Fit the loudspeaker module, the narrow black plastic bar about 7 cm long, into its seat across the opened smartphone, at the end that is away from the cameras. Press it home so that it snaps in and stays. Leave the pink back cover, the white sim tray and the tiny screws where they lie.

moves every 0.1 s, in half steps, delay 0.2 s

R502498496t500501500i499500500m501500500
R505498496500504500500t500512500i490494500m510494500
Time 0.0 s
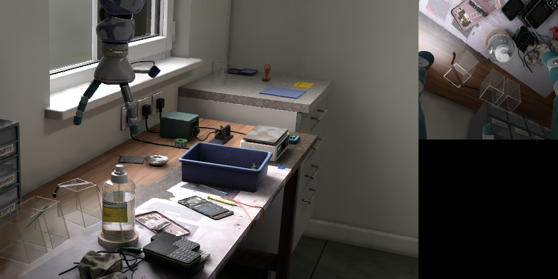C516 R453590599500600500464500407142t500418647i571541647m429541647e512489590

R511502497500508500500
R520508497500516500500t500511500i491495500m509495500
R530514498499524502500t500507499i491495499m509495499e520502508
R540520496499532502500t500506500i491495500m509495500e536516512
R548526496499540502500t500505500i491495500m509495500e543520513
R552530496497546501500t500506500i490494500m510494500
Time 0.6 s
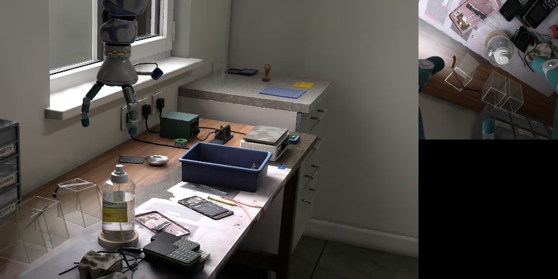C516 R456591599500600500458500409120t500432647i559534647m441534647e513488590

R554534497496548503500t500507500i490494500m510494500
R556538498496550503500t500508500i490494500m510494500e520494504
R556540498497550501500t500508500i490494500m510494500e517490498
R550536504497550501500t500508500i490494500m510494500e510490498
R552540505497550501500t500508500i490494500m510494500
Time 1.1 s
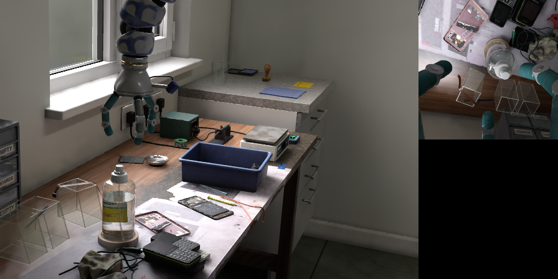C516 R465598598499600498434498425091t500442647i544526647m456526647e521489592

R549540506499550502500t500508500i489494500m511494500
R551544506499550502500t500511500i489494500m511494500
R545544508499550502500t500512500i489494500m511494500
R544546507499550502500t500512500i495497500m505497500e508520502
R541550508497550501500t500512500i495497500m505497500e509526509
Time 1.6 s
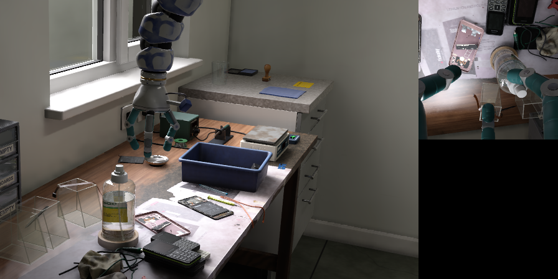C516 R475606600496600497413496452060t500455647i530517647m470517647e524489591

R537550508497550501500t500513500i497498500m503498500e502528510
R533552511497550501500t500503499i494497498m506496498e496528512
R530554511499550502500t500510496i484491493m516491493e494532511
R529556513500550500500t500504499i495497498m505497498e497538514
R522556514499550502500t500511497i490494496m510494496e505544521
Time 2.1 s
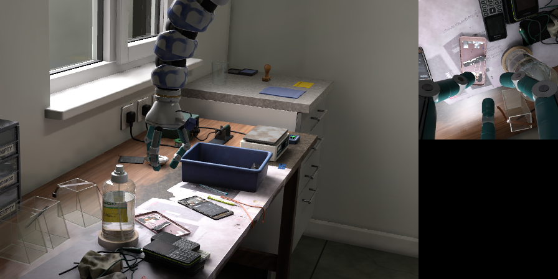C516 R482616602495600497402494484035t500472647i522512647m478512647e525493592

R516556513499550502500t500499502i508505503m492505503e504548522
R515560515499550502500t500498502m492505503e505554525
R510560515499550502500i509505504e503556524
R506560514499548502500e501558523
R501556514499546502500e504556522
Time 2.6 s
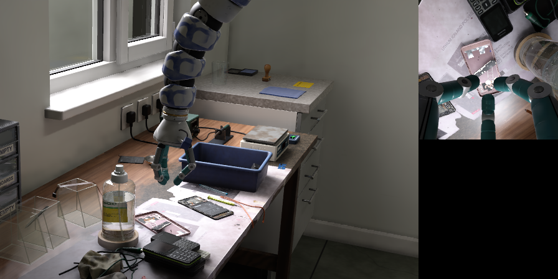C516 R486628605493600497402494518025t500477646i517510645m483510645e525501596

R498554512499542502500e505560521
R493550512501530503500e513562518
R489550512501518503500e511566517
R489548508
R489538508
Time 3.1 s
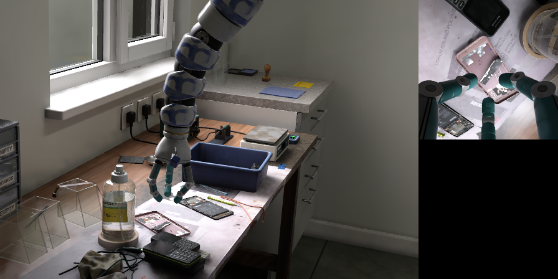C516 R486639608492600498411494546032t500476647i521512647m479512646e526512600

R493524505
hold
hold
R503500499
hold
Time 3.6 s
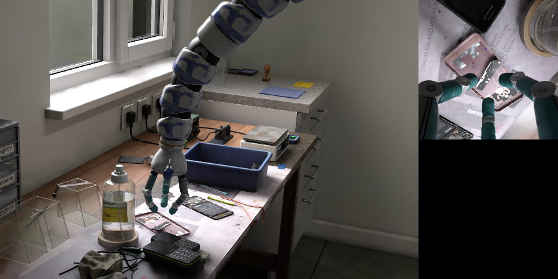C516 R483646610492600499413493549032t500476647i521512647m479512646e527521602

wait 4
R503496495
hold
hold
hold
R499498497
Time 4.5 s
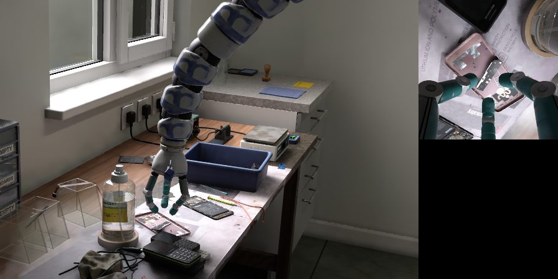C516 R484647610491600499413493549032t500476647i521512647m479512646e527521602

R496506503501500503500
R492518507500500504500
R490532511500500509500
R489540512499500511500
R492542511
R494538506
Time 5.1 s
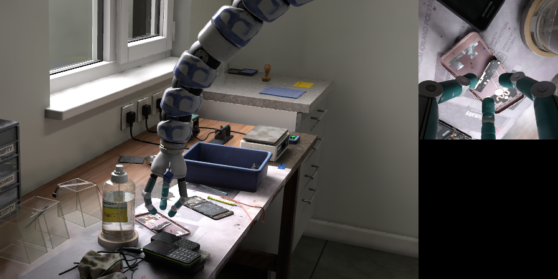C516 R483649610490599499413492549032t500476647i521512647m479512646e528524602

R497530501
R502520501501500503500
hold
hold
hold
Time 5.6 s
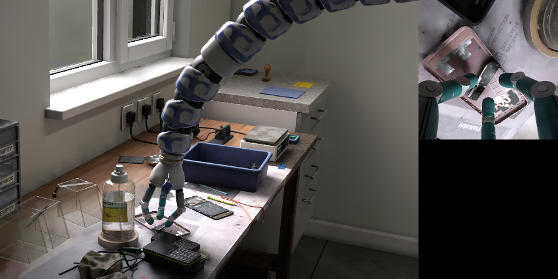C516 R481656612486599498413489549032t500476647i521512647m479512646e530533603

hold
R499500497t500505500i495497500m504498501
hold
Rt500505500i495497500m504497500
R502500496t500505500i495497500m505497500
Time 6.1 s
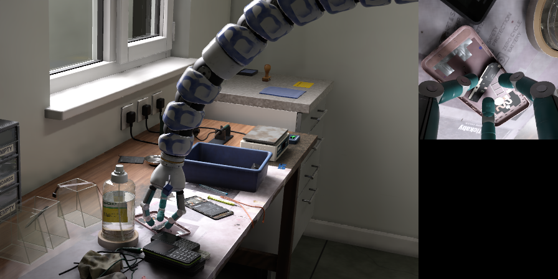C516 R481657612486599498413488549029t500478647i519511647m480512647e531534603

Rt500505500i495497500m505497500
Rt500505500i495497500m505497500
R501498498t500501499i499499499m505497499
Rt500500499m506496499
Rm506496499
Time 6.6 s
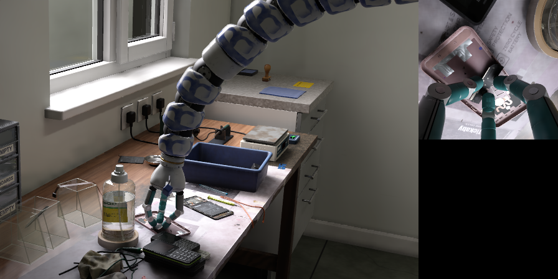C516 R481657612486599498413488549016t500484647i514508648m486509648e531534603

Rm505496499
Rm506495499
Rm506495499
Rm506495499
Rt500503498i496498498m505496496
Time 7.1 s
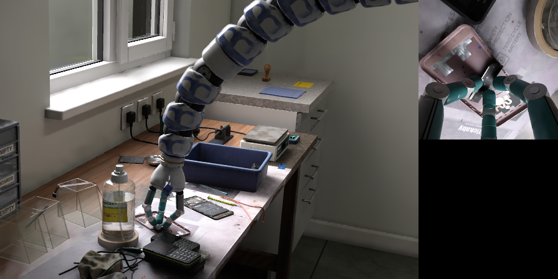C516 R481657612486599498413488549013t500483647i513508646m491507648e531534603

R502496496t500505498i495497498m505495495
R500490496t500504499m504496496
R499484497
R501476498
R501472498
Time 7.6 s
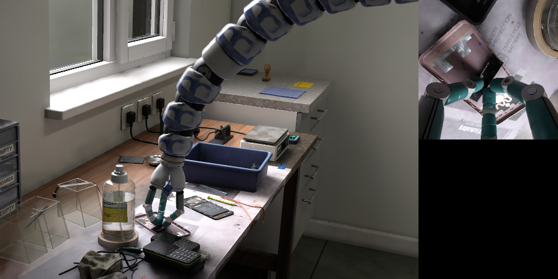C516 R481657612486599498413488549006t500484646i510505645m495504646e531534603

R500470500
hold
hold
hold
R501496498
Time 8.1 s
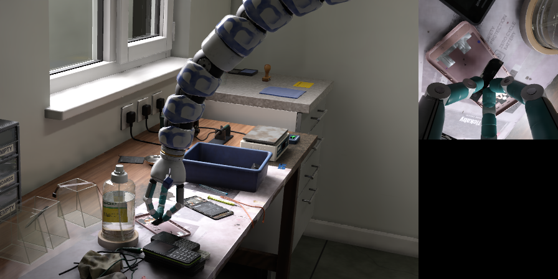C516 R481652612485599498413488549006t500484646i509505645m495504646e530529604

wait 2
R519490508500504500500
R539482521499508497500
R567478540498514495500
R594480554495518493500
R611486568494522490500
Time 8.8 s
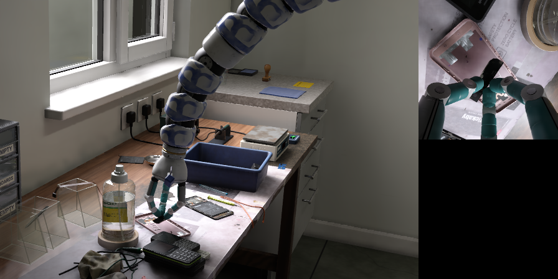C516 R483651614485599498414488550006t500484646i509505645m495504646e530526605

R617490573494522490500
R620500572494522490500
R619506570496522491500e574500566
R604512564495520493500e577514563
R587516553497518494500e578524553
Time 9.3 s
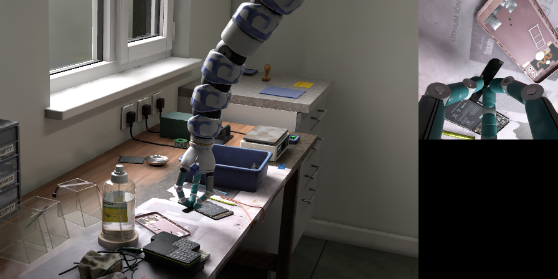C516 R503649626490599497421494561006t500484646i509505645m495504646e540520616

R565518539497514494500e565532539
R546518524e554534526
R527512512499506497500e534524518
R515506506
hold
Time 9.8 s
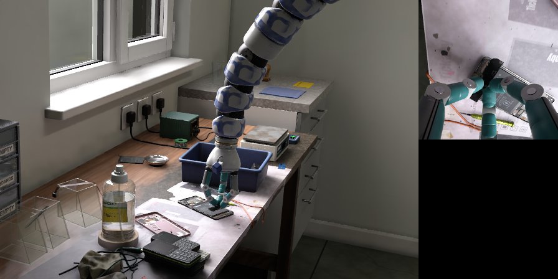C516 R519652636494600495428499570006t500484646i509505645m495504646e553524626

hold
hold
hold
hold
hold
hold
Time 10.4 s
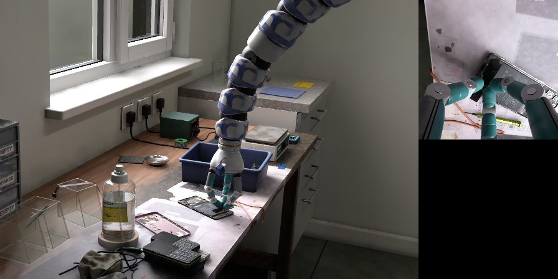C516 R521653637495600495430500571006t500484646i509505645m495504646e555525627

R498496499
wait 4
R502504496
R503510495499500502500
R503512495
R503512495
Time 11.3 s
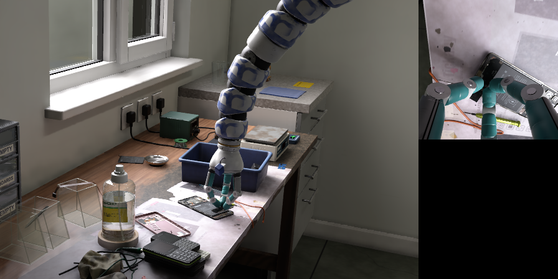C516 R521654637495600495429500571006t500484646i509505645m495504646e555525626

R502508496
R500506496
hold
hold
hold
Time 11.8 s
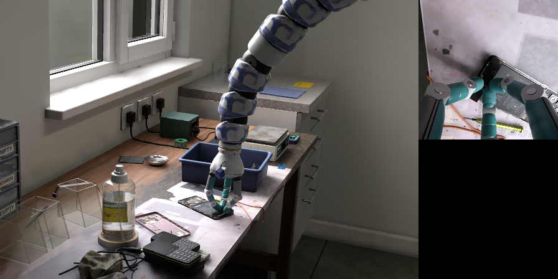C516 R521656637494600494430500571006t500484646i509505645m495504646e556528627

hold
hold
R501500498
R504500497
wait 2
R501498498
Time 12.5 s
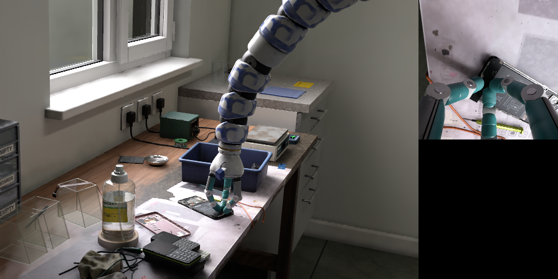C516 R521656637494600494429500571006t500485646i509505645m495504646e556528627

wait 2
Rt500502499i501500500m501498499
Rt500498500i504502501m495501500
Rt500494501i509505502m488505501
Rt500493501i509506502m486507501
Rt500494500i507504501m488506501
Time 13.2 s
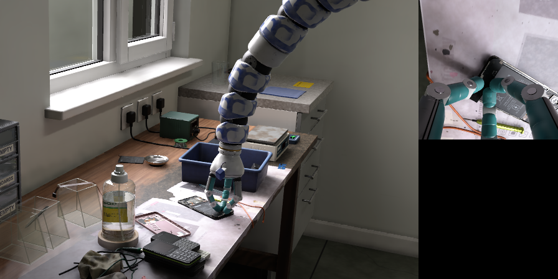C516 R521656637494600494429500571006t500485646i510506645m495505646e556528627

hold
Rm497501500
hold
R501496498
R501492498
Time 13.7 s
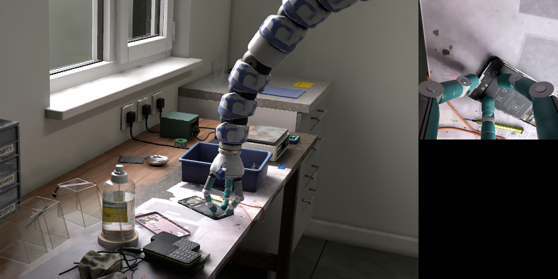C516 R521656637494600494429500571029t500477646i519511647m480511647e556528627

R503488490505502496500
R509488478510506489500
R514492469512506486500e465484463
R514496469e485494469
R512496477e503500481
Re506506492
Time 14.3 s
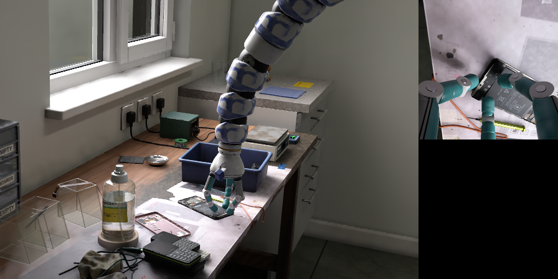C516 R522655635497600498431500572029t500477646i519511647m480511647e552525624

R504498493
hold
hold
R502498496
hold
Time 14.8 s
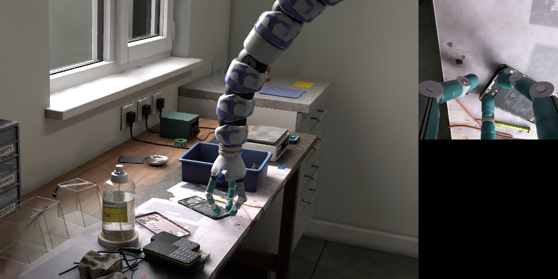C516 R524655632500600500431500573029t500477646i519511647m480511647e552525621

hold
R501500498
R501504498e514516503
R501506498e517520502
Re521520502
R502502496
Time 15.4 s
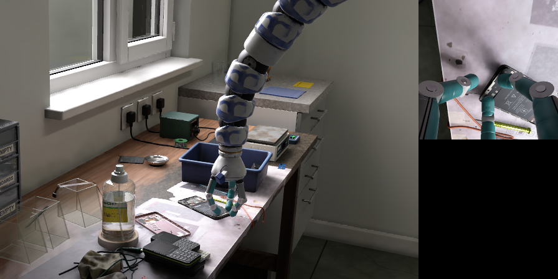C516 R524656633500600500432500573029t500477646i519511647m480511647e552526621

R501500498502498501500
R503498499502494501500
R503500499502492501500i501500500
R503500499500490500500
R501500498500490500500
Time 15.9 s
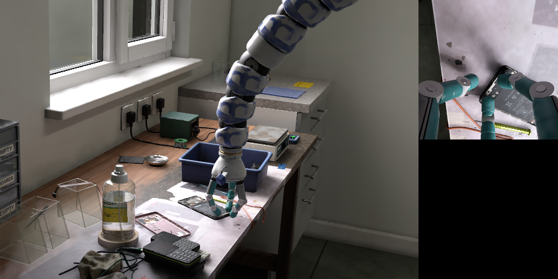C516 R524656632500600500431500572029t500477646i519511646m480511646e555527621

hold
hold
R501498498i501500501
Rm500501500
hold
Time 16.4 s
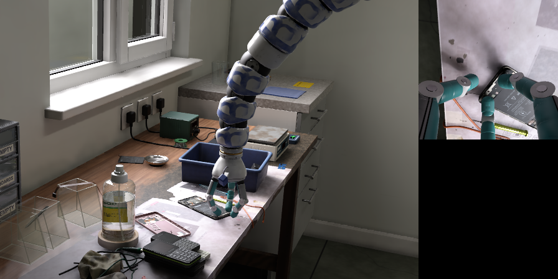C516 R524656633500600501427500568029t500477646i519512646m480511646e555528621

hold
R500500496500496500500
R500500496500494500500
hold
R502502496500496500500
R501504498
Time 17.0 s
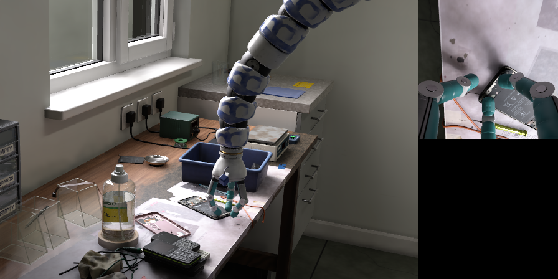C516 R524656633500600500426499567029t500477646i519512647m480512647e555528621

R501508498i502499501
R501510498
R502514496
hold
Rm500501501
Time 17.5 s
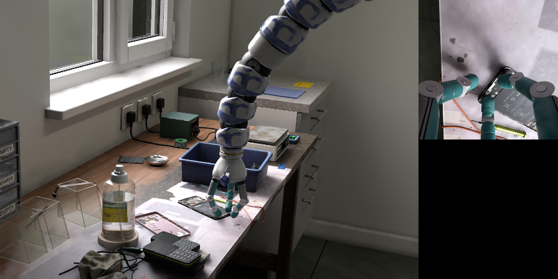C516 R524657633499600500425499566029t500477646i519511646m480511646e556528621

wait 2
R500502496i502501502m500501502
R500492496
R500488496499510497500
R498488495498520499500
Rm499501501
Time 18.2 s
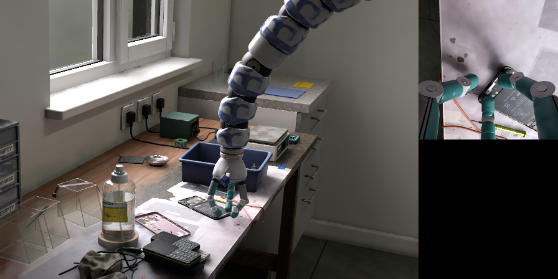C516 R524657633499600501425499566029t500477646i520511646m481511646e556528621

R500492496500512500500i499500499m500500499
hold
hold
hold
hold
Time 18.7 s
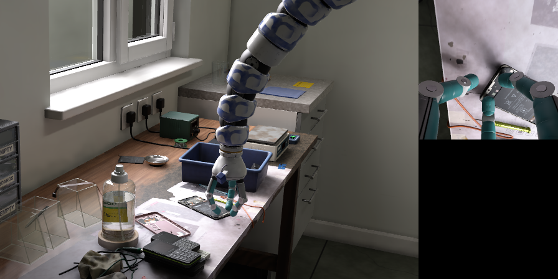C516 R524655632500600500431500572030t500477646i521512647m480512647e555526621

R488496510504502505500e506506501
R478496520511504510500e513510498
R478498520e512510499
R488500514e508508502
R494504506e505514503
R498506499
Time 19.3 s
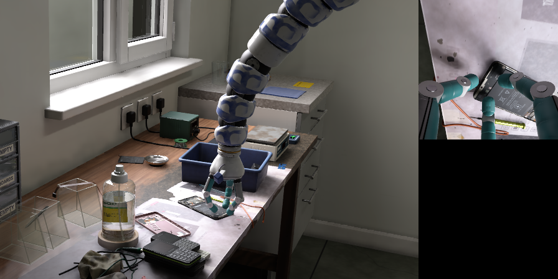C516 R521655635497600504432495573030t500477646i520512647m480512646e555527621

R501506498
R501504498502500501500
hold
hold
hold
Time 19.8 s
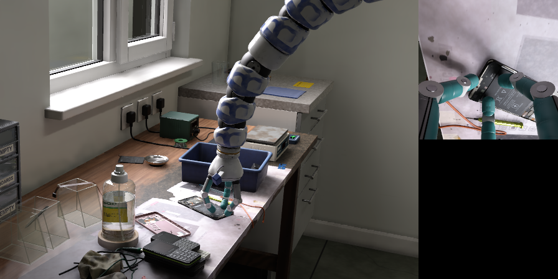C516 R521656636496600505433494574030t500477646i520512647m480512646e556528621

Rt500504500i496498500m504497500
hold
Rt500504500i496497500
Rt500504500i496497500m504498500
Rt500504500i496497500m504498500
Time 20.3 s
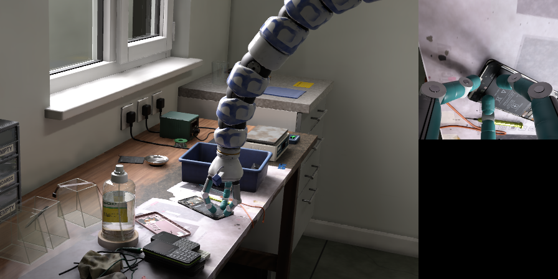C516 R521657636495600505433493574023t500480646i517510647m483509647e556528621

Rt500504500i496498500m504498500
Rt500504500i495498500m504498500
Rt500504500i495498500m504498500
Rt500504500i495497500m504497500
Rt500499500i495497500m505497500
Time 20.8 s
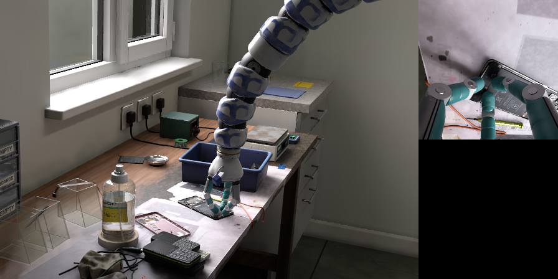C516 R521657636495600505433493573011t500486646i512507647m488507647e556528621

R501500498t500499500i500499500m505496500
Rm506496499
Rt500503499i496497498m503497498
Rt500505498i494496497m504497496
hold
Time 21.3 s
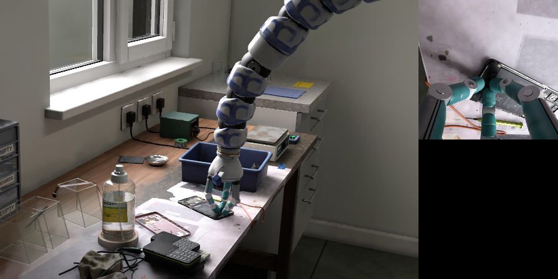C516 R521657636495600505433493573006t500486647i509506647m493505648e556528621

R501496498
R501490498
R499484497
R499478497
R500474496
R502474496
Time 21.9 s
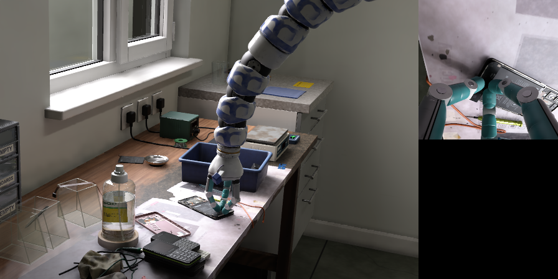C516 R521655636495600505433493574005t500486647i506505647m493506646e556528621

R503480499
hold
hold
hold
hold
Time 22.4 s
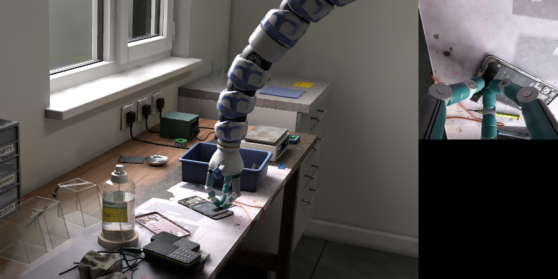C516 R521652636495600505433493574005t500486647i506505647m493506646e556524620

R499502497496498498500
R501508498495498497500
R500514500492496498500
R499516502
R501516498496498500500
R503514495
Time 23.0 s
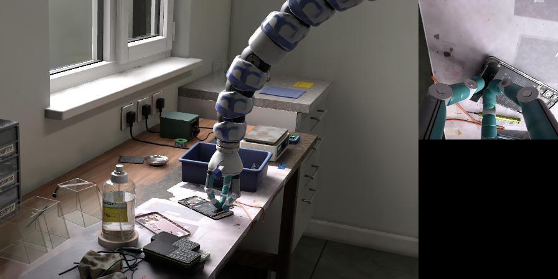C516 R520653636497600502431496573005t500486647i506505647m493506646e557526621

R502510496
hold
hold
hold
hold
